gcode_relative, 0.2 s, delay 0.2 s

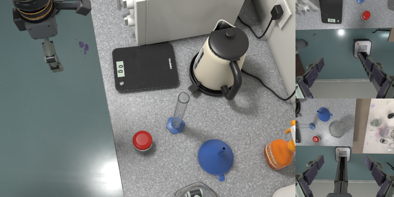R 612 -35 456, 0 0 -100, 0 -100 0, 106. L 404 417 398, 0 0 -100, 0 -100 0, 106. Camera 524 1 1060, 8 35 -93, 98 -21 1

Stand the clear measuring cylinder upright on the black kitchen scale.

G4 P0
